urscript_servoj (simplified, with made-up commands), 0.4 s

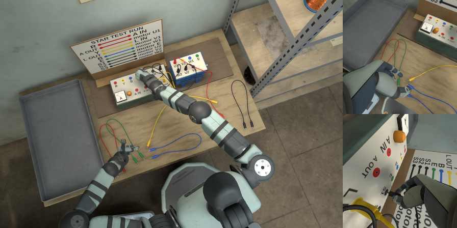R joints 95 -11 13 44 14 6 -62, 748 -93 944, 50 -49 -71, 69 72 0, 0, tips 11 32 103, 13 50 105, 5 38 53, -8 36 47. L joints 133 44 31 128 31 2 44, 428 150 1010, -7 -75 -65, -56 -51 65, 18, tips 12 -18 104, 13 -61 105, 6 -36 62, -8 -34 55. Torso joints 814. Base. Camera 206 81 2268, 20 -13 -97, -54 -84 0
right: servoj([1.6558, -0.1908, 0.2201, 0.7741, 0.2423, 0.1092, -1.0763])
right: rq_move(255)
right: set_thumb([0.011, 0.032, 0.103])
right: set_index([0.013, 0.050, 0.105])
right: set_middle([0.005, 0.038, 0.053])
right: set_ring([-0.008, 0.036, 0.047])
left: servoj([2.3244, 0.7760, 0.5378, 2.2335, 0.5359, 0.0356, 0.7624])
left: rq_move(199)
left: set_thumb([0.012, -0.018, 0.104])
left: set_index([0.013, -0.061, 0.105])
left: set_middle([0.006, -0.036, 0.062])
left: set_ring([-0.008, -0.034, 0.055])
set_torso([0.814])
set_base([0.000, 0.000, 0.0000])

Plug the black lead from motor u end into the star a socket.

right: servoj([1.6623, -0.1844, 0.2186, 0.8004, 0.2377, 0.1267, -1.0739])
right: set_thumb([0.015, 0.049, 0.096])
right: set_index([0.016, 0.034, 0.098])
right: set_middle([0.005, 0.037, 0.053])
left: servoj([2.3234, 0.7742, 0.5388, 2.2316, 0.5358, 0.0344, 0.7632])
left: set_ring([-0.008, -0.033, 0.055])
set_base([0.000, 0.000, 0.0004])
